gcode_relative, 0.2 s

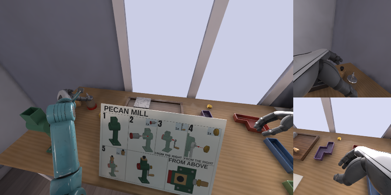R 526 -399 150, -21 61 -76, 93 -11 -35, 29, tips 15 25 124, 21 69 125, 4 69 125. L 572 434 181, 82 -1 -57, -16 -96 -21, 94, tips 15 8 124, 21 -101 125, 4 -102 125. Base. Head 10 39. Camera 175 15 538, 77 13 -62, 17 -99 0

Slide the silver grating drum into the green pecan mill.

T1 G91 G1 X-2.2 Y28.5 Z9.3 A2.9 B6.2 C-5.0 S36.1
T2 G91 G1 X18.2 Y13.9 Z-30.1 A-2.8 B-4.9 C2.1 S89.7
T2 M100 (thumb) 0.0 0.7 -0.5
T2 M100 (index) -0.1 0.6 0.1
T2 M100 (middle) 0.0 1.7 0.0
